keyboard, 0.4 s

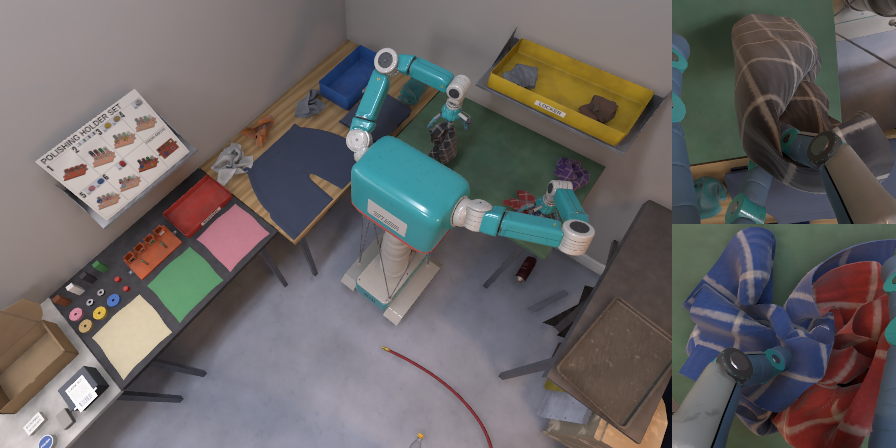R 775 1509 775, 0 100 0, 30 0 95, 1, tips 0 -2 122, 76 0 122, 0 12 123, -84 0 118. L 372 1237 1065, 0 100 1, -13 1 -99, 0, tips 0 -1 123, 75 0 122, 0 -8 128, -75 0 122. Base. Camera 2350, -7 89 45, 100 8 0

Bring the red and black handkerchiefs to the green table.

R> d2 f3 s2 x1 L> d1 s1 q1
